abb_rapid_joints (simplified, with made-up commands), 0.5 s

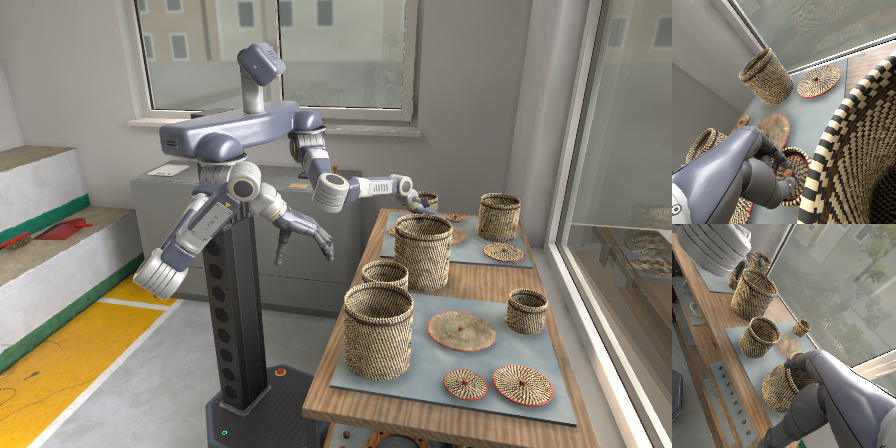R joints 82 64 -50 119 94 -99 -15, 360 -280 262, 2 3 -100, 71 70 3, 96, tips 15 -12 123, 21 106 124, 4 106 125, -13 107 122, -28 104 102. L joints -42 76 104 105 -67 -42 -9, 465 372 78, 2 2 -100, -50 -86 -3, 4, tips 15 -32 124, 16 -57 126, 7 -45 62, -10 -43 56, -22 -42 51. Torso joints 633. Base. Camera 884 -1095 752, -43 81 -39, 88 47 -1
T_ROB_R: MoveAbsJ [82.2,63.6,-50.3,118.8,94.5,-98.6,-15.2], v10, fine, tool0;
T_ROB_R: g_MoveTo 96.0;
T_ROB_R: Set_thumb [14.9,-12.1,123.1];
T_ROB_R: Set_index [21.1,105.7,124.2];
T_ROB_R: Set_middle [4.0,106.3,125.3];
T_ROB_R: Set_ring [-12.5,106.7,121.6];
T_ROB_R: Set_little [-28.1,104.4,102.2];
T_ROB_L: MoveAbsJ [-42.3,75.8,103.9,104.7,-66.6,-42.1,-8.6], v10, fine, tool0;
T_ROB_L: g_MoveTo 4.1;
T_ROB_L: Set_thumb [14.6,-32.1,123.8];
T_ROB_L: Set_index [16.1,-57.3,125.6];
T_ROB_L: Set_middle [6.6,-44.9,62.5];
T_ROB_L: Set_ring [-9.9,-42.7,55.6];
T_ROB_L: Set_little [-21.9,-42.0,50.7];
Set_torso [633.0];
Set_base [0.0,0.0,0.0];

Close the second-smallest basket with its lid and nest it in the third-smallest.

T_ROB_R: MoveAbsJ [82.3,63.7,-50.2,118.8,94.5,-98.6,-15.2], v10, fine, tool0;
T_ROB_R: Set_thumb [14.9,-12.0,123.1];
T_ROB_L: MoveAbsJ [-42.5,76.8,102.7,105.6,-67.8,-43.2,-8.8], v20, fine, tool0;
T_ROB_L: g_MoveTo 11.2;
T_ROB_L: Set_thumb [15.0,-28.6,123.8];
T_ROB_L: Set_index [15.0,-64.1,125.6];
T_ROB_L: Set_middle [6.6,-44.4,65.5];
T_ROB_L: Set_ring [-9.9,-42.2,58.1];
T_ROB_L: Set_little [-21.9,-41.0,53.2];
